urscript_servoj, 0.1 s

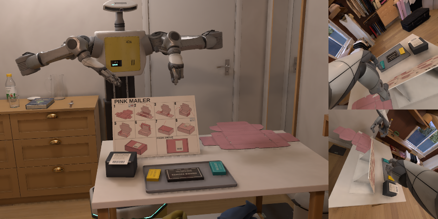R joints 51 63 -36 124 81 -71 11, 592 -191 332, 0 0 -100, 57 82 0, 38, tips 30 104 101, 29 155 105, 5 162 115, -20 157 105. L joints 75 64 -70 124 54 -76 77, 644 169 334, 0 0 -100, -100 9 0, 30, tips 15 -19 122, 16 -83 123, 7 -47 80, -11 -44 71. Torso joints 806. Base. Camera 2251 -323 633, -93 25 -25, 27 96 -2
servoj([0.8979, 1.1032, -0.6277, 2.1649, 1.4071, -1.2419, 0.1931]) # right
rq_move(162) # right
set_thumb([0.030, 0.104, 0.101]) # right
set_index([0.029, 0.155, 0.105]) # right
set_middle([0.005, 0.162, 0.115]) # right
set_ring([-0.020, 0.157, 0.105]) # right
servoj([1.3018, 1.1097, -1.2206, 2.1703, 0.9440, -1.3220, 1.3418]) # left
rq_move(182) # left
set_thumb([0.015, -0.019, 0.122]) # left
set_index([0.016, -0.083, 0.123]) # left
set_middle([0.007, -0.047, 0.080]) # left
set_ring([-0.011, -0.044, 0.071]) # left
set_torso([0.806])
set_base([0.000, 0.000, 0.0000])

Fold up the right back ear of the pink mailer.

servoj([0.9009, 1.1008, -0.6298, 2.1660, 1.4045, -1.2443, 0.1969]) # right
set_thumb([0.031, 0.104, 0.102]) # right
set_middle([0.005, 0.166, 0.110]) # right
servoj([1.2997, 1.1135, -1.2196, 2.1712, 0.9442, -1.3186, 1.3403]) # left
set_thumb([0.014, -0.019, 0.122]) # left
set_base([-0.001, 0.047, -0.0141])
